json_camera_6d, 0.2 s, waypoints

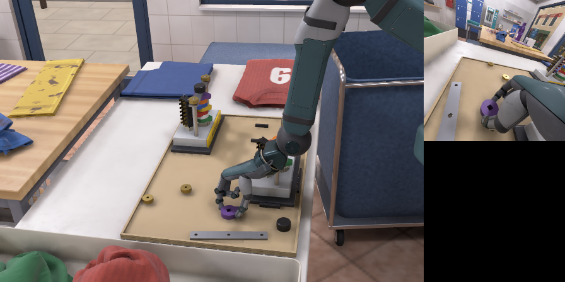R 43 161 1245, -19 95 24, -77 -29 57, 21, tips 16 22 124, 16 72 125, 6 44 69. Base. Camera 805, -5 -86 -52
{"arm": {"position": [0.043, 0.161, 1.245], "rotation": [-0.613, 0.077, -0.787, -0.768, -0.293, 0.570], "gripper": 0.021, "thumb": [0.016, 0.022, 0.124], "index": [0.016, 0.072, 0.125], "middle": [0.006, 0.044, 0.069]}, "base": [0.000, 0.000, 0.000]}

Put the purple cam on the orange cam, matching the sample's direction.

{"arm": {"position": [0.044, 0.134, 1.233], "rotation": [-0.619, 0.072, -0.782, -0.761, -0.299, 0.575], "gripper": 0.005, "thumb": [0.016, 0.030, 0.123], "index": [0.017, 0.064, 0.124], "middle": [0.006, 0.044, 0.067]}, "base": [0.000, 0.000, 0.000]}
